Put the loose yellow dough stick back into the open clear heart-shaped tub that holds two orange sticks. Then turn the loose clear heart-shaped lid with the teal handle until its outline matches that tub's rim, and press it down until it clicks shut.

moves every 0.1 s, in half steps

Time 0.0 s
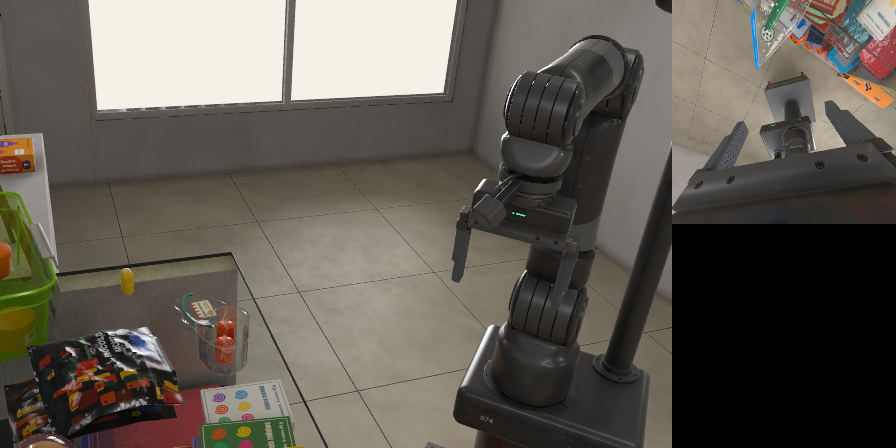C527 R556617440500600500409500540110e603572527

R500500500500500500460
R489502505500500500460
R474506515500500500460
R452514529500502500500
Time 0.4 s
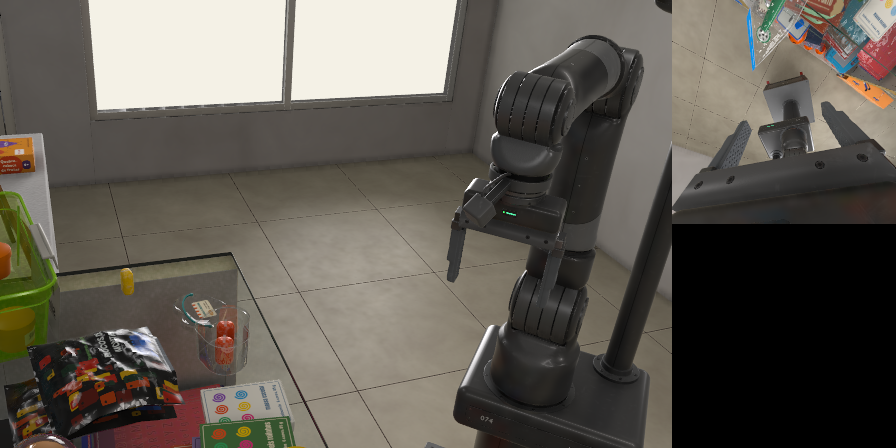C527 R553618442500600500409500540096e603572527

R429520542500506500460
R411524551500510500460
R404524554500512500467
R402526555500512500500
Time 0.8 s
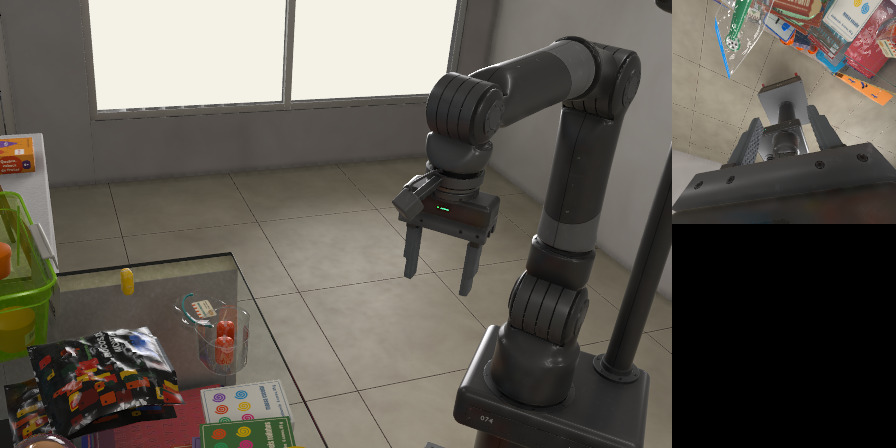C527 R534623452501600500412501547059e601572527

R402526555501514502500
R402528555501514502500
R404526554500514500500
R402526555500514500500
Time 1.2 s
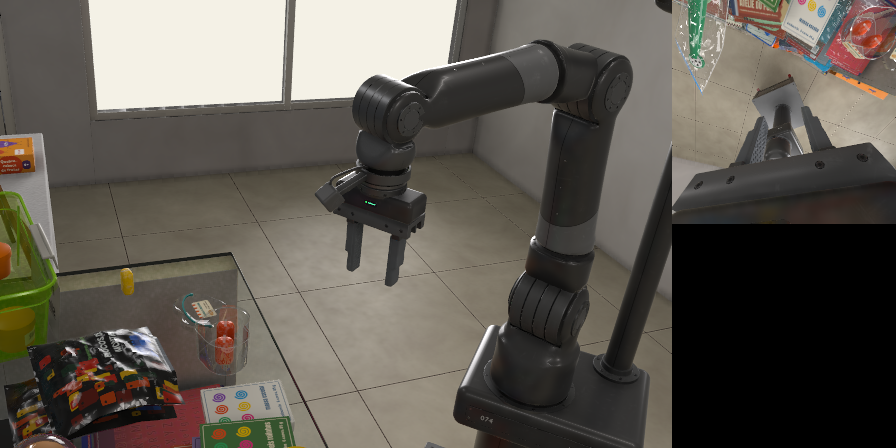C527 R514628463501600500417501555049e596573523

R402528555501514502500
R403528557501514502500
R405528556501516502500
R404528554500516500500
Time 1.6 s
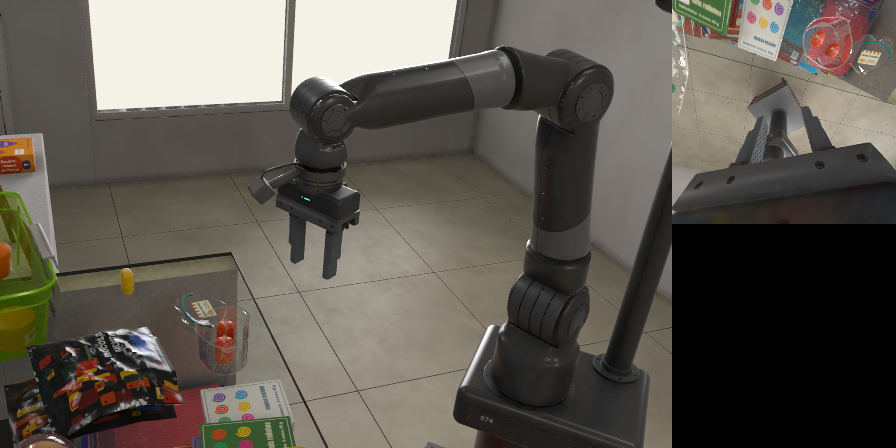C527 R494634474500600500423500564049e587575517

R404528554500514500500
R402528555501514502500
R404528554501514502500
R402530555501514502500
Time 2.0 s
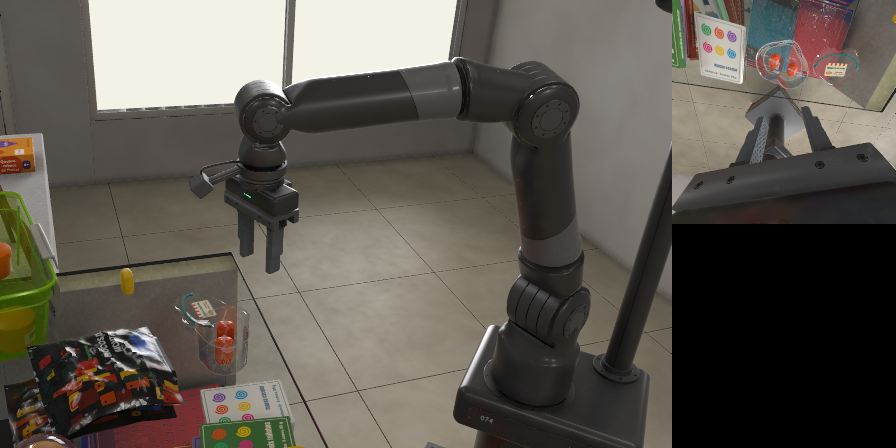C527 R474640485501600500430500571049e574579510

R402530555500514500500
R404532554500514500500
R404532554501514502500
R404532554501514502500
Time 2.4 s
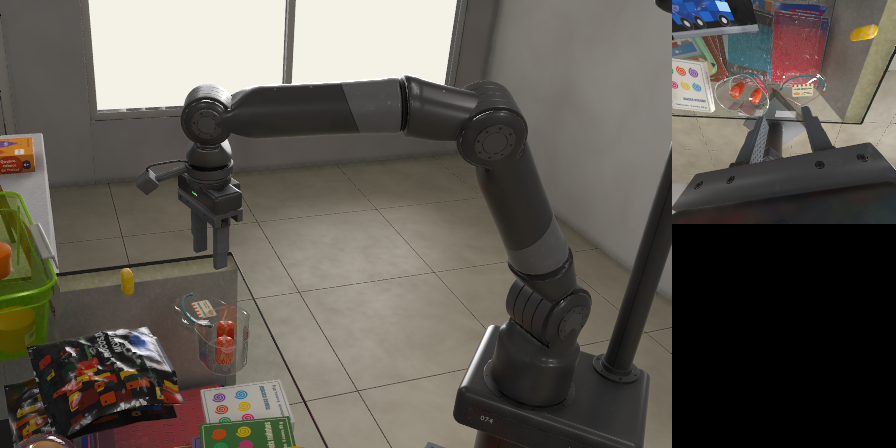C527 R454646497500600500437500578049e556587507

R404532554501514502500
R406534554500514500500
R406536554498514501500
R406538554499514503500
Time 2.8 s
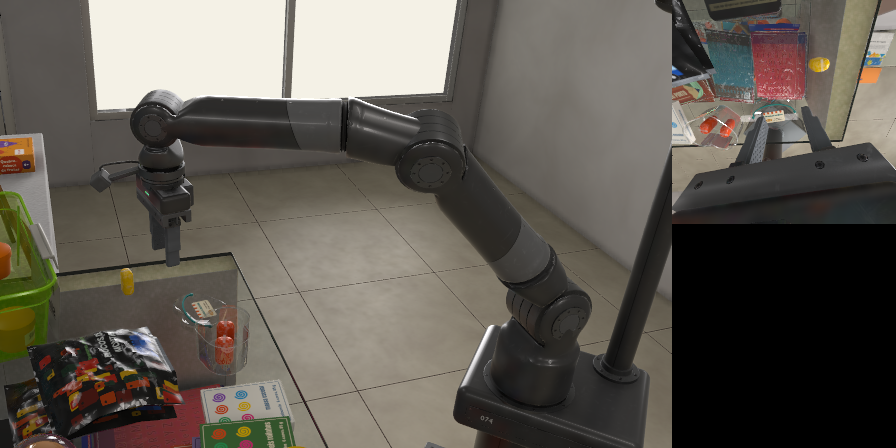C527 R435654508501600500445501584049e537600508

R411538551501510502500
R427534541500506500500
R446530531
R469516518
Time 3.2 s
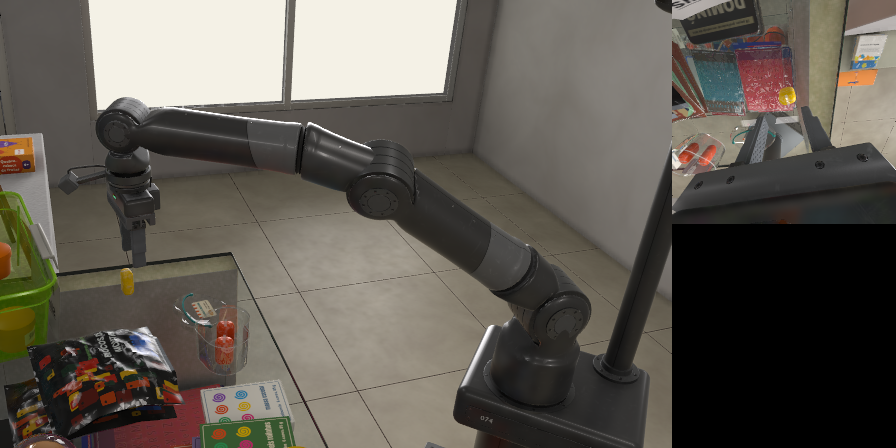C527 R421660516501600500449500586049e521615514

R487508506
hold
hold
hold
hold
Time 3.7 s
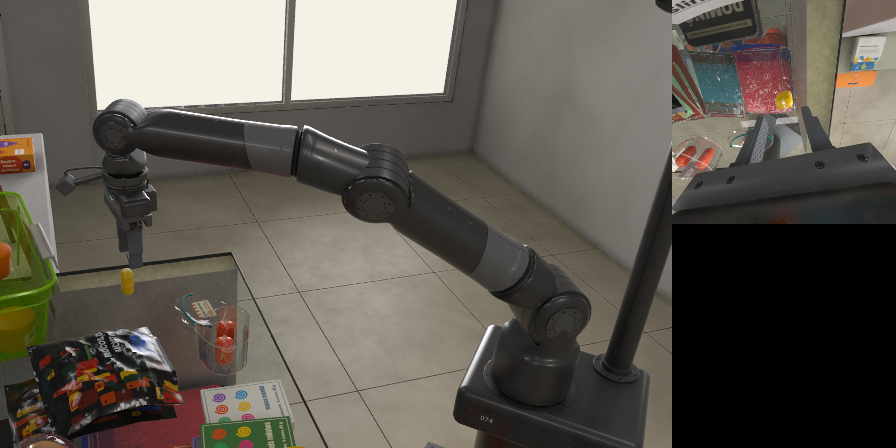C527 R420661516500600500449500586049e519617515

hold
R499498498
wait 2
R500500500500500500494
R498510501
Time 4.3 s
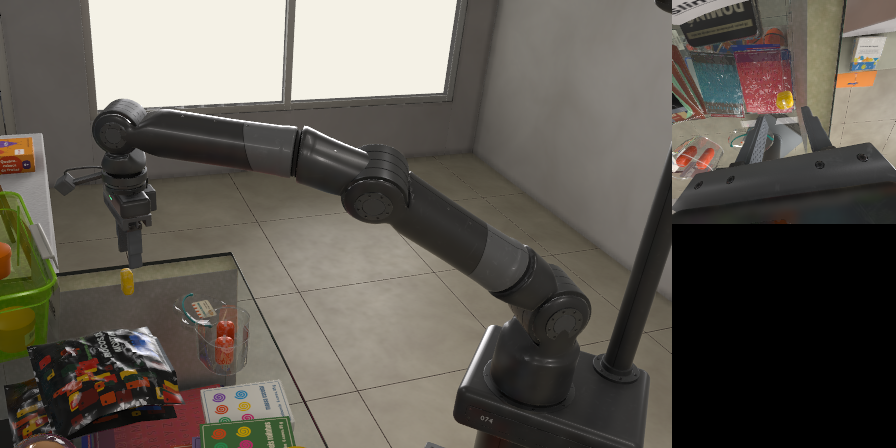C527 R420661516500600500449500586049e519618515

R497522499
R495532498
R495532498
R494530501
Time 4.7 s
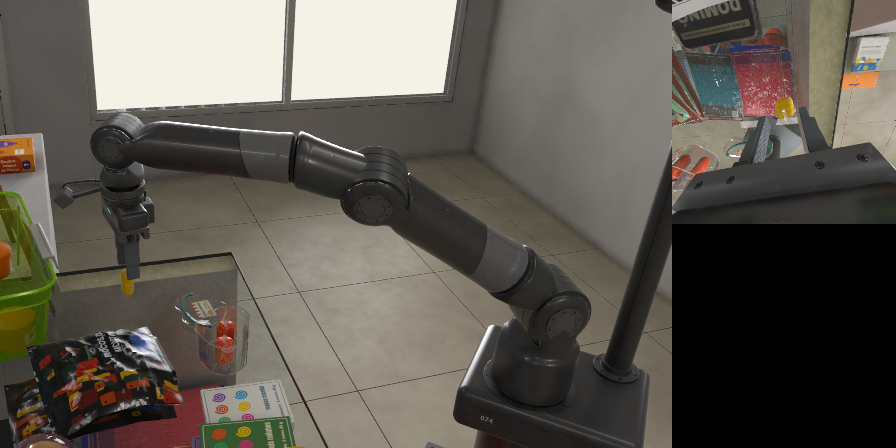C527 R419667515500600500449500586043e519618514

R496520500501500502482
R497510499
hold
hold
R500496500
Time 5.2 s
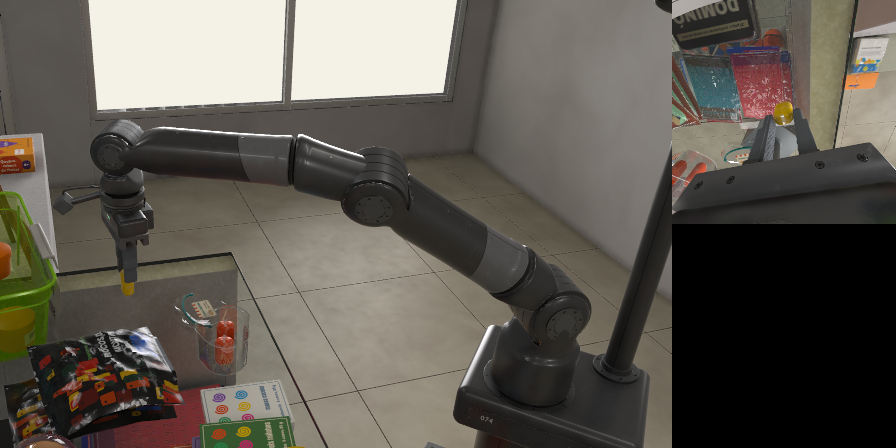C527 R419669515500600500449500586027e519618513

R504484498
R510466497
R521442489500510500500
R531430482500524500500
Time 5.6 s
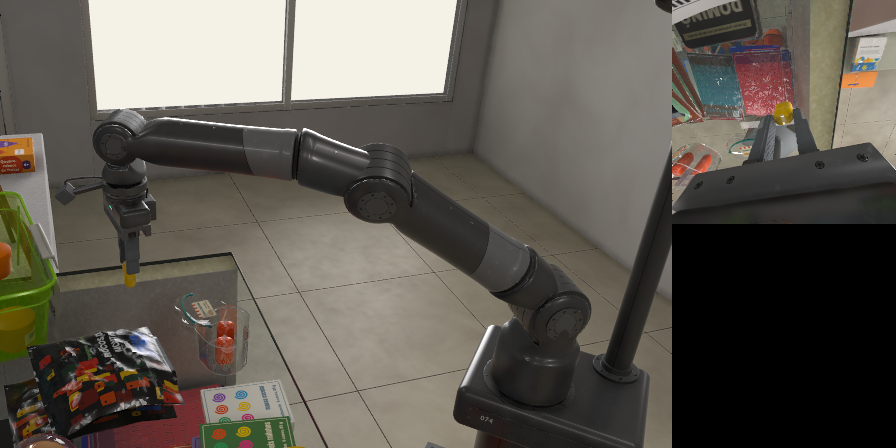C527 R421663515500600500451500587027e520616513

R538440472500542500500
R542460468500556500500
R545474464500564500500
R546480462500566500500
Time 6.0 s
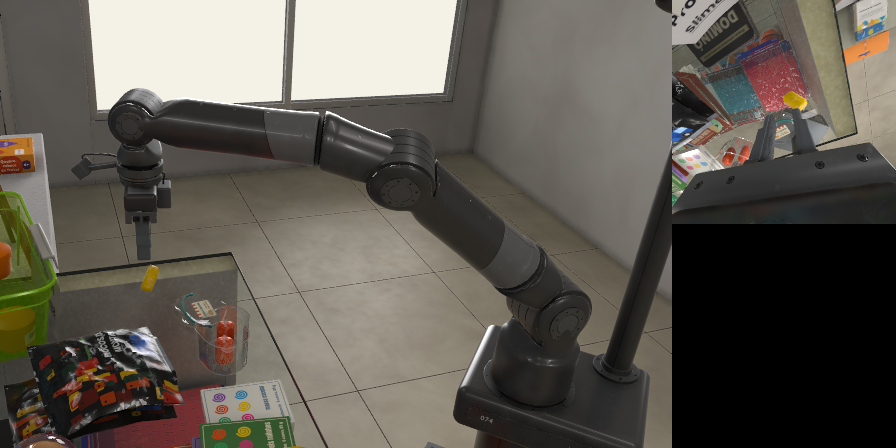C527 R429653508499600500485500599025e529607508

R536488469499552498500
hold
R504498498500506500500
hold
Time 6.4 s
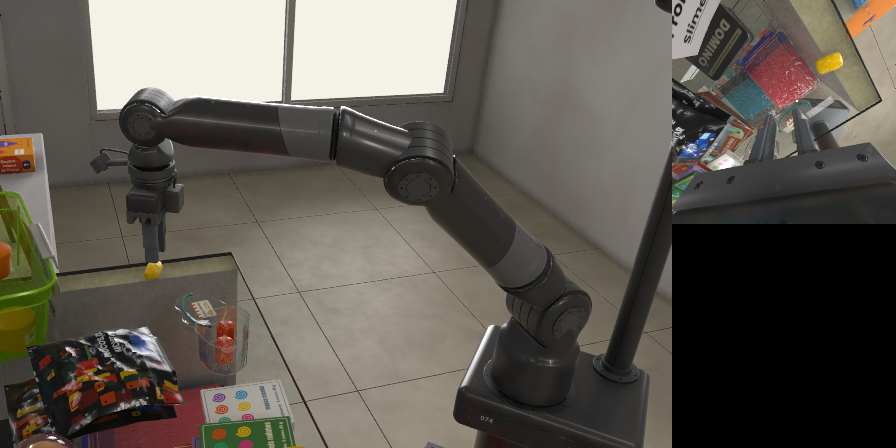C527 R433652504500600500508500600025e533604505

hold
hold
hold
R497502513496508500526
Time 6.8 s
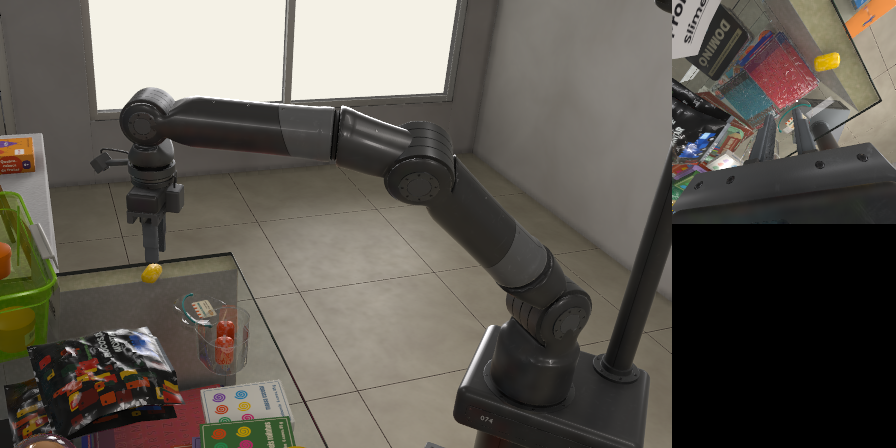C527 R434651504500600500508500600025e533604505

R494504523489520501500
R491506531478536500500
R491506531470548499500
R492508533467554496500
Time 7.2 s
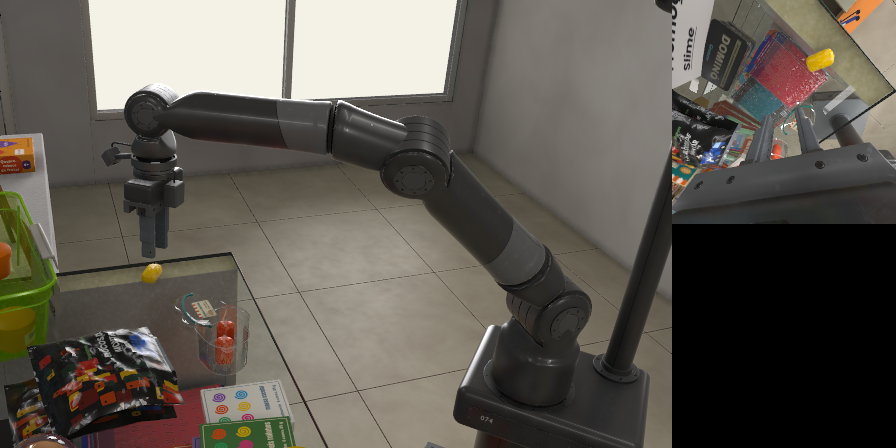C527 R432652509499599490525510596032e532603511

R491508531465556493500
R491510531463556489500
R492512533462556486500
R492512533460556482500
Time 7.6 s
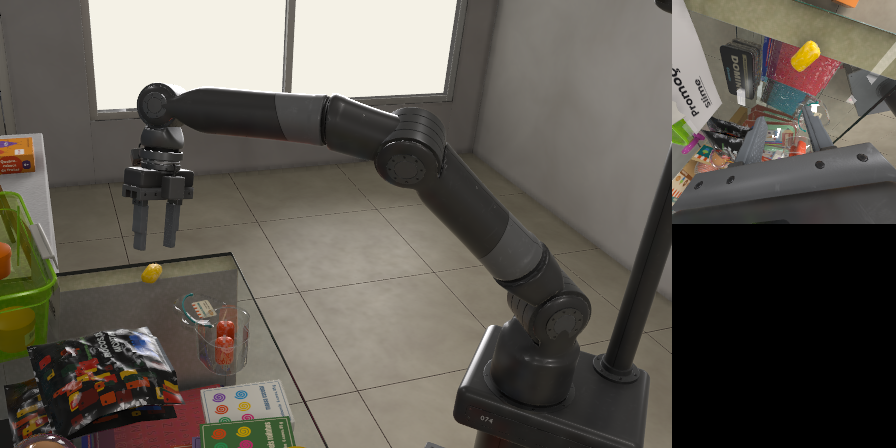C527 R430655516496593463565530569051e531603519

R490514534461554479500
R491516531461550475500
R492518529462548472500
R492520529462546468500
